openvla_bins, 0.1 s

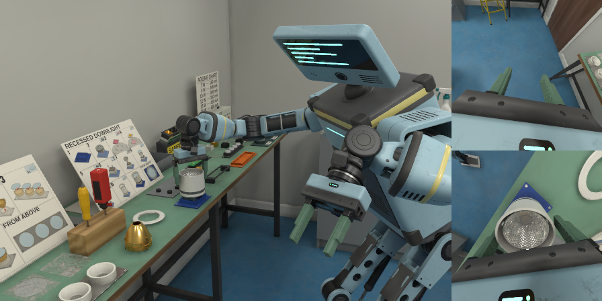R -132 106 1559, 3 96 29, -86 17 -47, 106. L 153 162 723, -51 80 -31, -71 -18 68, 60. Base. Camera 647, -3 -96 -29

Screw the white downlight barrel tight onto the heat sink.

128 128 128 126 88 116 246 128 128 128 128 128 128 139 128 128 128
